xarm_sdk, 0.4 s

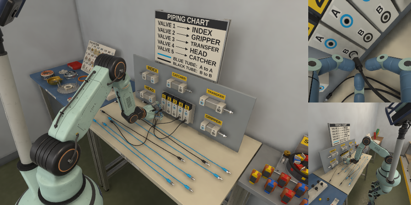R 637 113 66, 93 -5 -36, -36 -16 -92, 20, tips 0 -18 132, 16 9 132, -16 9 133. Base. Camera -125 -561 799, 61 58 -55, 69 -72 0
arm.set_servo_cartesian([637.0, 113.0, 65.7, -111.1, -9.7, -89.3])
arm.set_gripper_position(122)
arm.move_thumb(0.0, -17.5, 132.0)
arm.move_index(16.2, 9.1, 132.2)
arm.move_middle(-16.3, 8.7, 132.9)
base.move(0.0, 0.0, 0.0)

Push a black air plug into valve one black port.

arm.set_servo_cartesian([634.8, 112.7, 65.6, -106.8, -9.1, -90.5])
arm.set_gripper_position(43)
arm.move_thumb(0.0, -10.2, 132.3)
arm.move_index(9.8, 5.9, 132.3)
arm.move_middle(-9.3, 5.3, 132.5)
